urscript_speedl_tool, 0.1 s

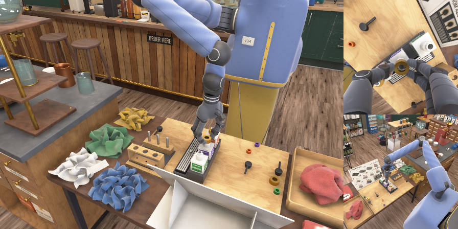R 144 647 789, -1 100 -2, -91 -2 -42, 27, tips 0 -25 176, 15 25 178, -15 24 178. Base. Camera 803, -1 56 83, 100 1 0

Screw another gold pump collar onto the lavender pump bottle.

speedl(in_tool([0.007, 0.007, 0.025, 0.00, 0.00, 0.00]), a=5)
rq_move(234)
set_thumb([0.000, 0.000, 0.000])
set_index([0.000, 0.000, 0.000])
set_middle([0.000, 0.000, 0.000])
set_base([0.000, 0.000, 0.00])
